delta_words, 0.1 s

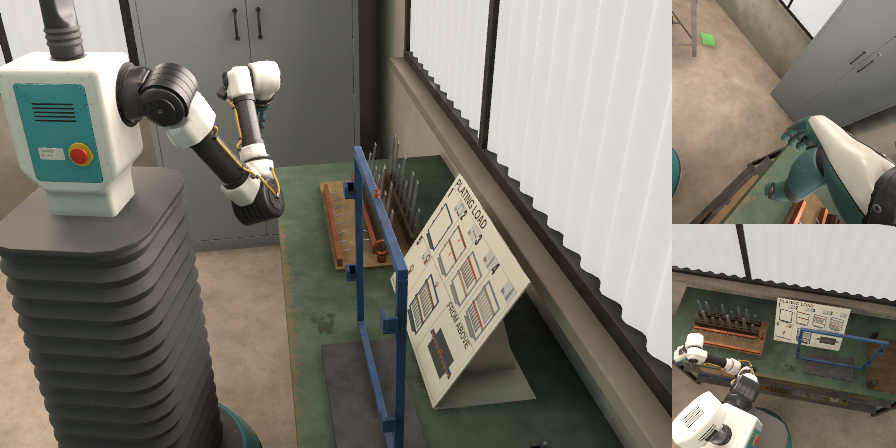R -245 688 1675, 1 100 -3, -44 3 90, 68, tips 15 5 125, 21 88 126, 4 88 125, -12 89 122, -27 87 110. Base. Camera 1681, -2 49 87, 100 3 0

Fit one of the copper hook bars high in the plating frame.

R right 24 down 14 near 12 ccw 8 tipright 1 close 22t500510500i500489500m500488500r500488500l499492500 B500500500
